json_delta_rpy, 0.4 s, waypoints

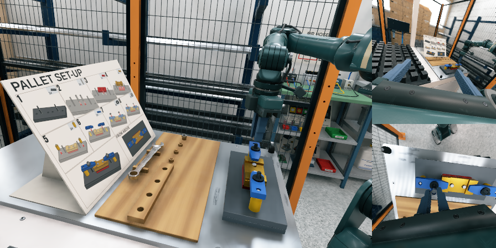R 280 -352 122, 0 0 -100, 35 94 -1, 16. L 439 278 287, 31 -95 -7, -95 -31 3, 110. Base. Camera 751 78 376, -46 -81 -37, -88 46 8

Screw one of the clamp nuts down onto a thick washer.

{"right": {"position": {"x": -1.6, "y": 1.9, "z": -3.9}, "rotation": {"roll": 0.1, "pitch": 0.0, "yaw": -0.1}, "grip": 0.08}, "left": {"position": {"x": -0.1, "y": 0.0, "z": 0.0}}}
